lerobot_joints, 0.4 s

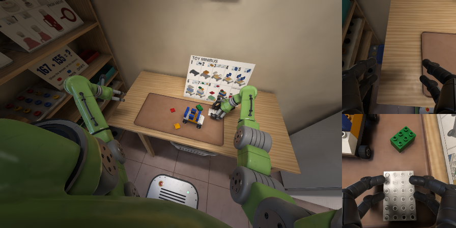R joints 7 32 38 20 65 -112 31, 645 -149 19, 2 48 -88, 100 -4 0, 40, tips 18 -31 134, 18 25 129, -18 36 136, -18 -36 136. L joints 46 -27 94 51 59 -111 89, 487 478 173, 57 3 -82, 5 -100 0, 88, tips 18 52 147, 18 -51 147, -18 -52 146, -18 52 146. Torso joints 662. Base. Head 15 56. Camera 102 20 697, 54 15 -83, 26 -96 0
{"right_j1.pos": 7.3, "right_j2.pos": 31.8, "right_j3.pos": 37.6, "right_j4.pos": 19.9, "right_j5.pos": 65.0, "right_j6.pos": -112.0, "right_j7.pos": 31.5, "right_grip.pos": 32, "right_thumb_x.pos": 18.4, "right_thumb_y.pos": -30.9, "right_thumb_z.pos": 133.8, "right_index_x.pos": 18.4, "right_index_y.pos": 24.8, "right_index_z.pos": 129.2, "right_middle_x.pos": -18.4, "right_middle_y.pos": 35.6, "right_middle_z.pos": 136.3, "right_ring_x.pos": -18.4, "right_ring_y.pos": -35.9, "right_ring_z.pos": 136.0, "left_j1.pos": 46.2, "left_j2.pos": -27.0, "left_j3.pos": 94.5, "left_j4.pos": 50.9, "left_j5.pos": 59.5, "left_j6.pos": -111.3, "left_j7.pos": 88.9, "left_grip.pos": 69, "left_thumb_x.pos": 18.4, "left_thumb_y.pos": 52.2, "left_thumb_z.pos": 146.8, "left_index_x.pos": 18.4, "left_index_y.pos": -51.4, "left_index_z.pos": 146.8, "left_middle_x.pos": -18.4, "left_middle_y.pos": -52.0, "left_middle_z.pos": 146.4, "left_ring_x.pos": -18.4, "left_ring_y.pos": 52.0, "left_ring_z.pos": 146.4, "t1.pos": 661.8, "forward.pos": 0.0, "left.pos": 0.0, "turn_left.pos": 0.0, "pan.pos": 15.2, "tilt.pos": 55.6}

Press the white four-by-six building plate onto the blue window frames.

{"right_j1.pos": 7.0, "right_j2.pos": 29.5, "right_j3.pos": 40.3, "right_j4.pos": 20.8, "right_j5.pos": 65.8, "right_j6.pos": -113.2, "right_j7.pos": 33.3, "right_grip.pos": 30, "right_thumb_x.pos": 18.4, "right_thumb_y.pos": -30.5, "right_thumb_z.pos": 133.8, "right_index_x.pos": 18.4, "right_index_y.pos": 23.9, "right_index_z.pos": 128.9, "right_middle_x.pos": -18.4, "right_middle_y.pos": 29.1, "right_middle_z.pos": 135.3, "right_ring_x.pos": -18.4, "right_ring_y.pos": -28.8, "right_ring_z.pos": 135.0, "left_j1.pos": 46.3, "left_j2.pos": -27.0, "left_j3.pos": 94.5, "left_j4.pos": 50.9, "left_j5.pos": 59.5, "left_j6.pos": -111.4, "left_j7.pos": 88.9, "left_grip.pos": 70, "left_thumb_x.pos": 18.4, "left_thumb_y.pos": 52.3, "left_thumb_z.pos": 146.8, "left_index_x.pos": 18.4, "left_index_y.pos": -51.7, "left_index_z.pos": 146.8, "left_middle_x.pos": -18.4, "left_middle_y.pos": -52.1, "left_middle_z.pos": 146.3, "left_ring_x.pos": -18.4, "left_ring_y.pos": 52.0, "left_ring_z.pos": 146.3, "t1.pos": 661.8, "forward.pos": 0.1, "left.pos": 0.0, "turn_left.pos": 0.0, "pan.pos": 15.3, "tilt.pos": 55.6}
